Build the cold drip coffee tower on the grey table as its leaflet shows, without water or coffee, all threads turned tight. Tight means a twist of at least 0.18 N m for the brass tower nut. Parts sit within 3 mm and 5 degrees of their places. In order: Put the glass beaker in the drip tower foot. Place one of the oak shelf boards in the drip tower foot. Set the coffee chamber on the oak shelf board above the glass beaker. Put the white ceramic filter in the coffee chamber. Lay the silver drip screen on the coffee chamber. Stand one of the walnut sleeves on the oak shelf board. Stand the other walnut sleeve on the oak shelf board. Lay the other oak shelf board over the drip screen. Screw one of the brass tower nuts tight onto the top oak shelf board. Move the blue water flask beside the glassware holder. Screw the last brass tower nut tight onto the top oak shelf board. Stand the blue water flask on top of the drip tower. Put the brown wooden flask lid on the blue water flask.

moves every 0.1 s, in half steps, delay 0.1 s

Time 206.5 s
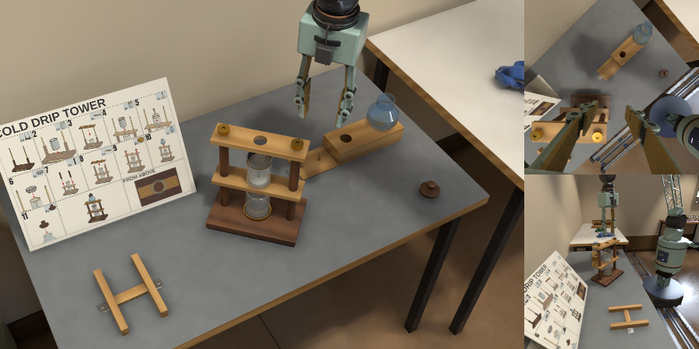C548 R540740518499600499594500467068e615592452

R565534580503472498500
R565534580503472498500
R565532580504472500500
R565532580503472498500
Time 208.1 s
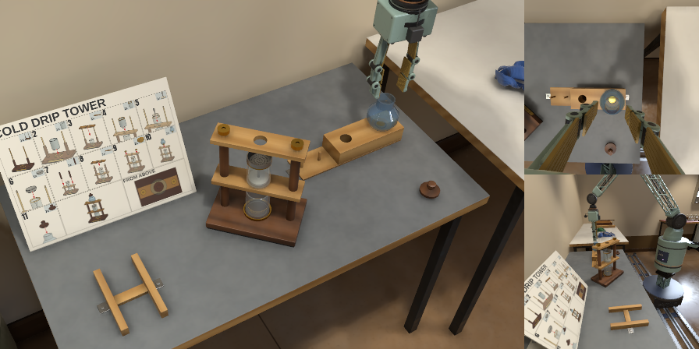C548 R588771577499600498592501538068e629611496

hold
R499502498
hold
hold
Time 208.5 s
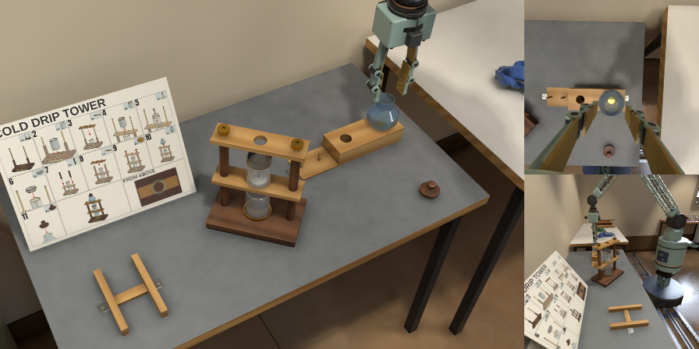C548 R588773577500600500592500539068e628612497

R498508501
R498520501
R500534500
R500536500
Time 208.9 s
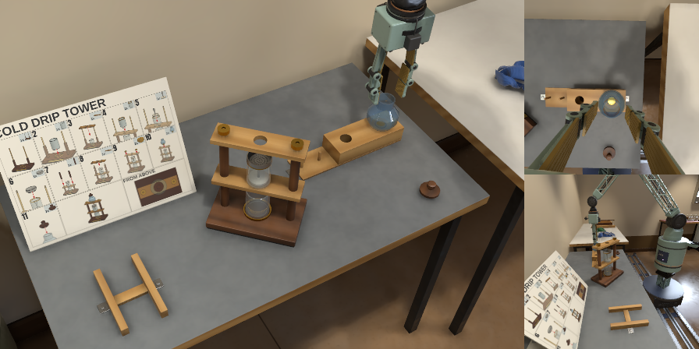C548 R588776577500600500592500539068e627613497

R500530500
R500520500
R500508500
hold
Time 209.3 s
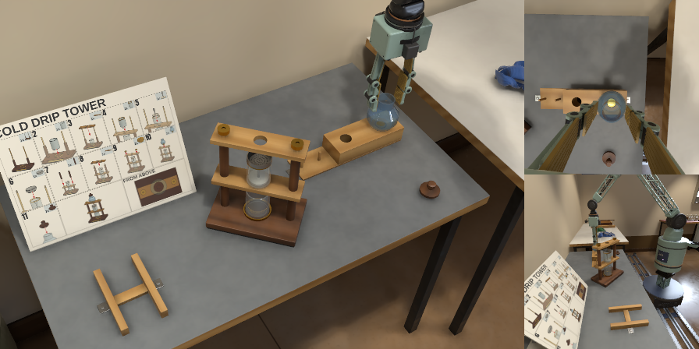C548 R588782577500600500592500539068e626616500

hold
R499500498501500502460
R500502500500500500460
R502500499500500500460
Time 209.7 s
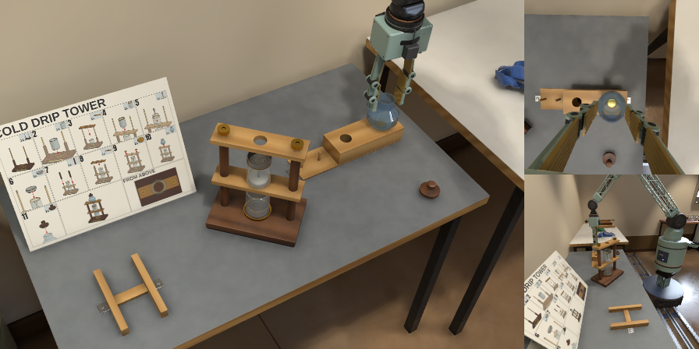C548 R588782577500600500592500539065e626616500

R500500500500500500460
R500500500500500500460
R498500501500500500490
R500500500500500500490
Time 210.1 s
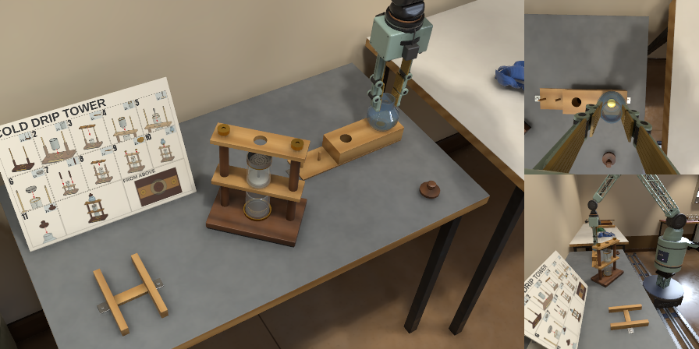C548 R588782577500600500592500539047e626616500

R500500500500500500490
hold
hold
hold
hold
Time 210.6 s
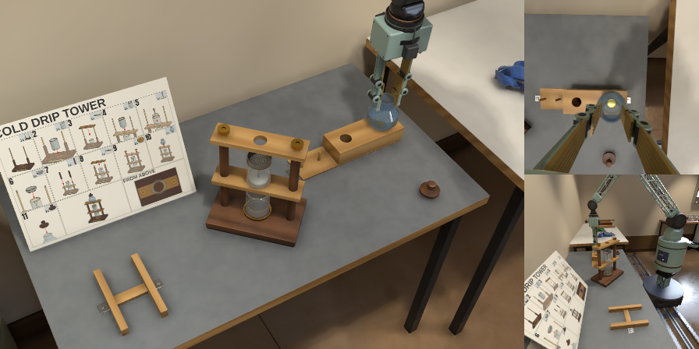C548 R588782577500600500592500539047e626616500

R500486500
R500470500
R499444498
R496424498
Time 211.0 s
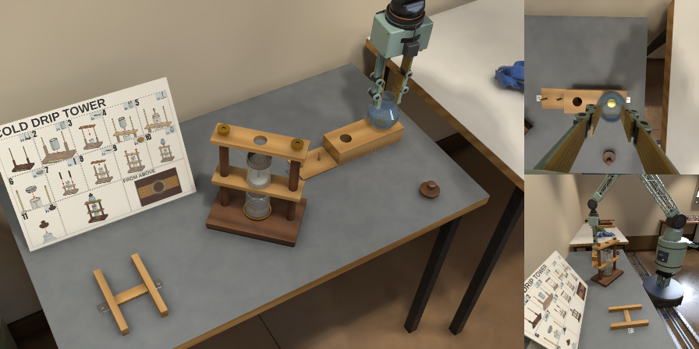C548 R588779577500600500592500539047e626614499

R483410485
R465412470
R445428452
R435444442
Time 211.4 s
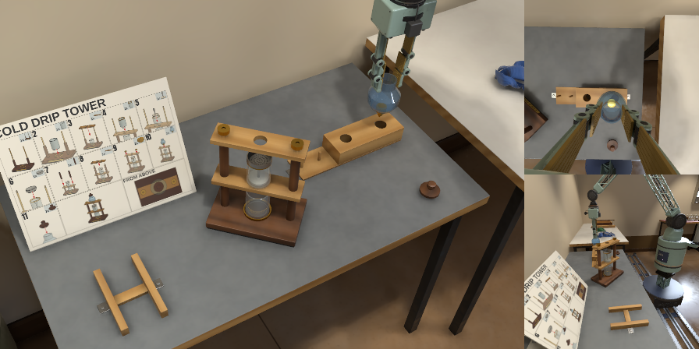C548 R584761574500600500592500539047e628606489

R427452437
R427452437498500501500
R427450437
R427452437
